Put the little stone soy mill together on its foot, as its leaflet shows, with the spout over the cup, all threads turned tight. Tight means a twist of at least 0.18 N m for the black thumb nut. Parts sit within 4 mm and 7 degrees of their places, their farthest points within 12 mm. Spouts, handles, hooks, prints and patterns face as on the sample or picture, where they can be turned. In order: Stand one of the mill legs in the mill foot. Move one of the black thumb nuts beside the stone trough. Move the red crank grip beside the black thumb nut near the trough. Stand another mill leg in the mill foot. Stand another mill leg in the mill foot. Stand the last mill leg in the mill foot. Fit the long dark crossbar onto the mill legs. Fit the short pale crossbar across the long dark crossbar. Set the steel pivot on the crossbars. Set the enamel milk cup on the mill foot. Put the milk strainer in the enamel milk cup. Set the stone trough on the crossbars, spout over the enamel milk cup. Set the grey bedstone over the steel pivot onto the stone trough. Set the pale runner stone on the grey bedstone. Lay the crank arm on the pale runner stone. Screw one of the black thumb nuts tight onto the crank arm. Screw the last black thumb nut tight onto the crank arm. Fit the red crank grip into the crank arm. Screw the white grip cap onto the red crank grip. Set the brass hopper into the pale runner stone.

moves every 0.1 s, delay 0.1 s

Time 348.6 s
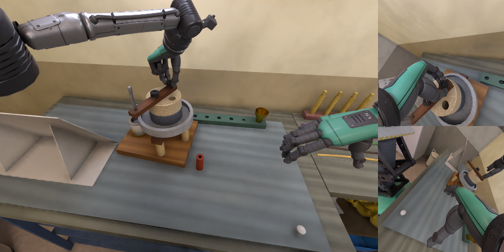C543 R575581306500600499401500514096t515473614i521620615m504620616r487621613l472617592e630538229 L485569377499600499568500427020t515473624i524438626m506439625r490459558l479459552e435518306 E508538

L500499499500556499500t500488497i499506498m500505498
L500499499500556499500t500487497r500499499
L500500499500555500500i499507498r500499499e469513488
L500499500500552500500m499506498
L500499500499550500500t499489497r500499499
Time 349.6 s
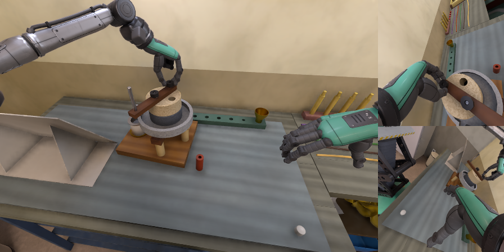C543 R575581306500600499401500514096t515473614i521620615m504620616r487621613l472617592e630538229 L485569377499600500409499459019t515471624i524437626m506439626r490457556l478458551e415530301 E508538

L499501500499543500500t500501500i500501500m500499500
L499501499498529500500t500502500i500500499
L499501498498513500500t500503500i500500499m500498500
L499501498499496500500t500503500i500499499m500498500
L499500499500482500500t500503500i500498500m500497500
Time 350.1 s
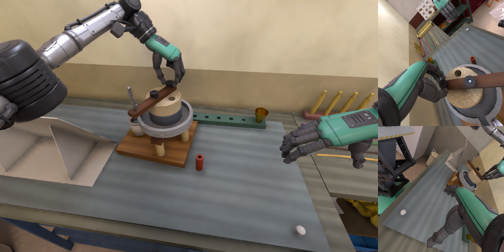C543 R575581306500600499401500514096t515473614i521620615m504620616r487621613l472617592e629538229 L485569377500600500402500521022t516473624i524435626m506438626r490457556l478458551e437531308 E508538

L499499499500469500500t500503500i499495500m500493500r500501504l500501501e454500489
L499499499500457500500t500501501l501502505
L500500499500451500500t500500501i500498500m500496500r500502507l500501504
L501499499500450499500t499500500l500501503
L502498499501450499500r500500503l500500502e478481486
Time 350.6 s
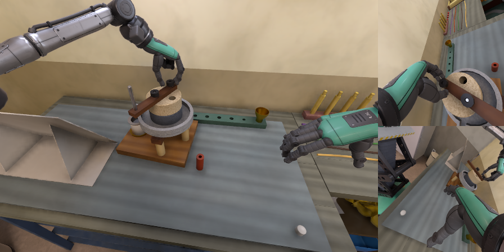C543 R575580306500600499401500514096t515473614i521620615m504620616r487621613l472617592e630538229 L485569377498600500411498454031t515476625i524430626m506430626r490459561l478460555e417530301 E508538

L502499499501450499500r500500502
L501499499500450499500r500500502l500500502
L501500499500449499500
L501499500500449500500t500495500i500506500m501505500r500500502l501501503e522484507
L501500501500448500500m501506500
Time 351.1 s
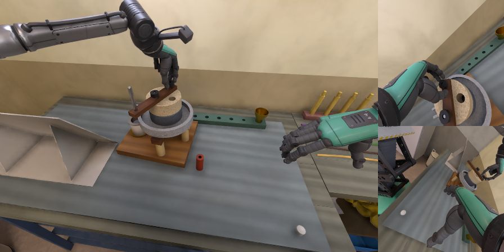C543 R575581306500600499401500514096t515473614i521620615m504620616r487621613l472617592e630538230 L485569377500600500482500402031t515476624i524430626m506430626r490459565l478460558e413522298 E508538

L500499501500450500500i500507500m500506500
L500499500500458500500t501500500i500507500m500506500e535493511
L501500500500470501500i500507500m500506500
L500500500500484501500t501497499i499502499m500502499
L500500499t501492498i499502498m500503497r500500499l500499499
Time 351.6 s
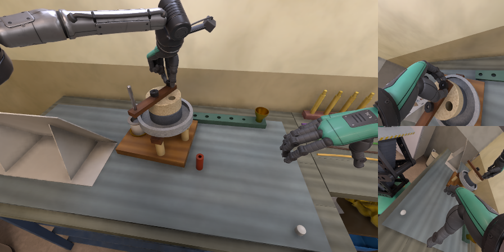C543 R575580306500600499401500514096t515473614i521620615m504620616r487621613l472617592e629538229 L485568377500600501551501414021t514474625i524440626m507437627r490459566l479461560e428516303 E508538

L500500498499499500500t501487497i499503498m499505497r500500497l500500497
Lt501486497i499505498l501500497
Lt501488498m500506498r500500497l501500497
Lm500507497r500500497l501499497
hold
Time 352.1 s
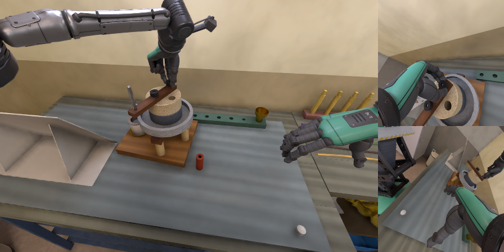C543 R575580306500600499401500514096t515473614i521620615m504620616r487621613l472617592e630538229 L485569377500600500552500415019t515471624i524439625m506437626r490459563l479461557e429516304 E508538

Lt500493498i499504499m500505498r500500497l500500498
L499500499500505500500r500500497l500500498
L499500499500516500500l500500498
L499500499500529500500t500492498r499499497l500499498
L499500499500542500500t499491498i499505499m500506498e467504489
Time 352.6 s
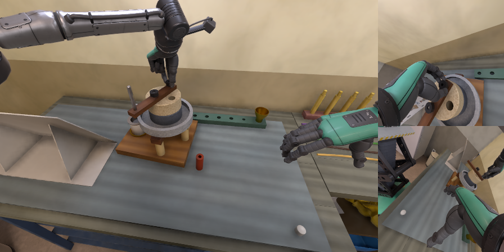C543 R575580306500600499401500514096t515473614i521620615m504620616r487621613l472617592e629538229 L485569377499600500544500410019t515472624i524438625m506437625r491460559l479460553e426517303 E508538

L499500499500549500500t499490497i499506498
L499500499500552500500t498489497r500499499l500499499
L499501500500552500500m499507497
L498500500500551499500r500499499
L498500500500550499500r500499499
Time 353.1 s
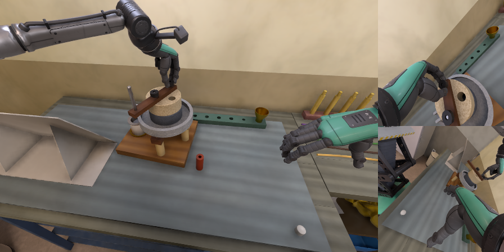C543 R575581306500600499401500514096t515473614i521620615m504620616r487621613l472617592e630538229 L486569377499600499453499412019t515471624i524438625m506437625r490458557l478459551e412522298 E508538

L498500501500550500500e508515506
L498500501500550500500
L498500501499551500500
L498501501499550499500t498493498i499505499m500505498
L499501501500543499500t499498500i500502500m500502500
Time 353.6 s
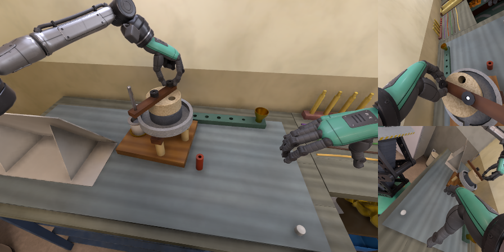C543 R575581306500600499401500514096t515473614i521620615m504620616r487621613l472617592e629538230 L485569377498600500404498473019t515471624i524438625m506437625r490457556l478459551e419530303 E508538

L499501501500533500500t500501500i500499500m500499500
L499500500500518500500t500502500m500499500
L499500500499503500500t500502500i500499500m500498500
L499500500500487500500t499502500i500498500m500497500
L499500500500473501500t500503500i500496500m500496500e458500490
